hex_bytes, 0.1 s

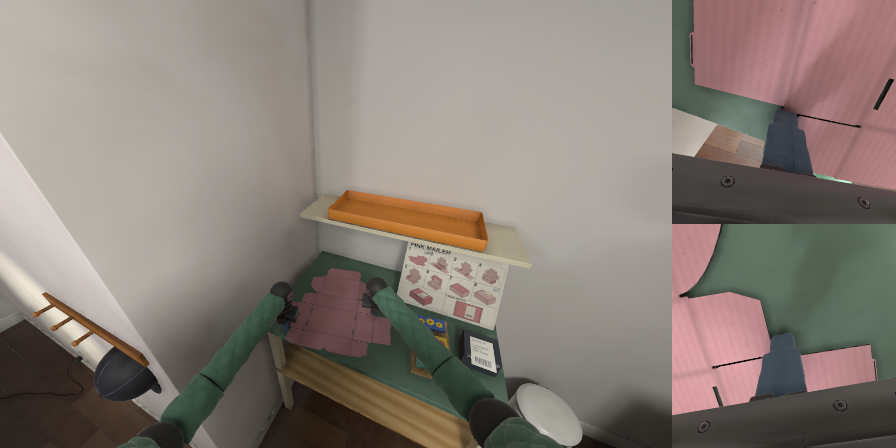R 176 895 721, 5 97 23, 98 0 -21, 0. L -211 897 642, 0 100 0, 98 0 -21, 0. Base. Camera 909, 0 51 86, 100 0 0

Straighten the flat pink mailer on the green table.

7F58317FB7EF7FF840FFF8448137FF7FA7F483BFFF800800800
